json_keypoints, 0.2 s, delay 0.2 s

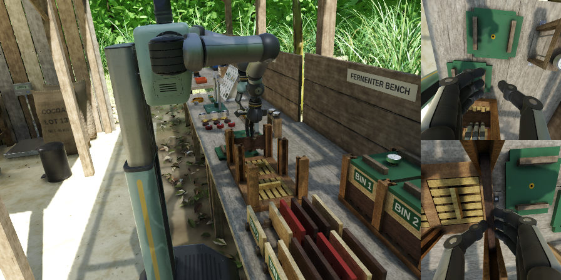R 395 176 146, -7 6 -100, -10 99 7, 8, tips 0 -14 144, 23 12 146, 0 12 146, -23 12 146. L 405 433 218, 0 1 -100, 99 10 0, 24, tips 0 22 145, 23 -20 147, 0 -20 147, -23 -20 147. Base. Camera 153 -1165 690, 2 93 -38, 99 -6 -8
{"right": {"points": [402.6, 168.9, 265.4, 396.1, 162.6, 144.9, 393.2, 190.0, 146.8], "thumb": [0.0, -13.6, 144.2], "index": [23.0, 11.9, 146.2], "middle": [0.0, 11.7, 146.2], "ring": [-23.0, 11.5, 146.2]}, "left": {"points": [404.9, 432.2, 338.4, 427.0, 435.4, 218.5, 383.3, 430.8, 218.4], "thumb": [0.0, 21.8, 144.9], "index": [23.0, -19.8, 146.7], "middle": [0.0, -19.8, 146.7], "ring": [-23.0, -19.9, 146.8]}, "base": [0.0, 0.0, 0.000]}

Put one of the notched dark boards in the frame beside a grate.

{"right": {"points": [400.8, 170.0, 225.0, 394.1, 168.1, 104.8, 391.9, 187.9, 106.3], "thumb": [0.0, 14.6, 129.0], "index": [23.0, -4.1, 139.2], "middle": [0.0, -5.1, 138.3], "ring": [-23.0, -5.1, 138.5]}, "left": {"points": [404.3, 432.2, 338.3, 426.2, 435.4, 218.4, 382.9, 430.9, 218.2], "thumb": [0.0, 21.7, 144.9], "index": [23.0, -20.6, 146.8], "middle": [0.0, -20.6, 146.8], "ring": [-23.0, -20.6, 146.8]}}
